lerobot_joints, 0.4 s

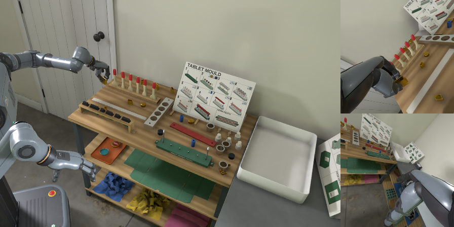R joints -28 66 67 130 89 -96 13, 355 -492 336, 0 0 -100, 100 0 0, 96, tips 17 -13 122, 29 106 123, 6 107 125, -18 107 121. L joints 27 62 -27 124 32 -95 72, 565 287 177, 3 3 -100, -89 -45 -4, 7, tips 16 -35 123, 25 -59 124, 6 -58 124, -14 -42 56. Torso joints 626. Base. Camera 414 -1166 1161, 28 71 -65, 95 -32 7
{"right_j1.pos": -27.5, "right_j2.pos": 65.8, "right_j3.pos": 66.7, "right_j4.pos": 129.5, "right_j5.pos": 88.7, "right_j6.pos": -96.2, "right_j7.pos": 12.6, "right_grip.pos": 100, "right_thumb_x.pos": 16.8, "right_thumb_y.pos": -12.7, "right_thumb_z.pos": 121.9, "right_index_x.pos": 29.1, "right_index_y.pos": 106.0, "right_index_z.pos": 123.5, "right_middle_x.pos": 5.6, "right_middle_y.pos": 107.0, "right_middle_z.pos": 124.6, "right_ring_x.pos": -18.0, "right_ring_y.pos": 106.8, "right_ring_z.pos": 121.1, "left_j1.pos": 26.9, "left_j2.pos": 61.6, "left_j3.pos": -26.6, "left_j4.pos": 124.5, "left_j5.pos": 32.4, "left_j6.pos": -94.8, "left_j7.pos": 72.0, "left_grip.pos": 8, "left_thumb_x.pos": 16.4, "left_thumb_y.pos": -34.6, "left_thumb_z.pos": 122.7, "left_index_x.pos": 24.6, "left_index_y.pos": -58.7, "left_index_z.pos": 124.5, "left_middle_x.pos": 5.6, "left_middle_y.pos": -58.3, "left_middle_z.pos": 124.3, "left_ring_x.pos": -13.5, "left_ring_y.pos": -42.2, "left_ring_z.pos": 56.3, "t1.pos": 625.7, "forward.pos": 0.0, "left.pos": 0.0, "turn_left.pos": 0.0}

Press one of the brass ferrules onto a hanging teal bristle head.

{"right_j1.pos": -27.5, "right_j2.pos": 65.7, "right_j3.pos": 66.7, "right_j4.pos": 129.6, "right_j5.pos": 88.6, "right_j6.pos": -96.1, "right_j7.pos": 12.6, "right_grip.pos": 100, "right_thumb_x.pos": 16.8, "right_thumb_y.pos": -12.7, "right_thumb_z.pos": 121.9, "right_index_x.pos": 29.1, "right_index_y.pos": 105.9, "right_index_z.pos": 123.5, "right_middle_x.pos": 5.6, "right_middle_y.pos": 107.0, "right_middle_z.pos": 124.6, "right_ring_x.pos": -18.0, "right_ring_y.pos": 106.8, "right_ring_z.pos": 121.1, "left_j1.pos": 34.3, "left_j2.pos": 53.2, "left_j3.pos": -44.5, "left_j4.pos": 132.9, "left_j5.pos": 24.5, "left_j6.pos": -114.8, "left_j7.pos": 98.0, "left_grip.pos": 0, "left_thumb_x.pos": 21.4, "left_thumb_y.pos": -68.5, "left_thumb_z.pos": 105.7, "left_index_x.pos": 22.5, "left_index_y.pos": -39.6, "left_index_z.pos": 116.3, "left_middle_x.pos": 5.6, "left_middle_y.pos": -40.4, "left_middle_z.pos": 114.3, "left_ring_x.pos": -13.4, "left_ring_y.pos": -42.3, "left_ring_z.pos": 56.2, "t1.pos": 626.2, "forward.pos": 0.0, "left.pos": 0.0, "turn_left.pos": 0.0}
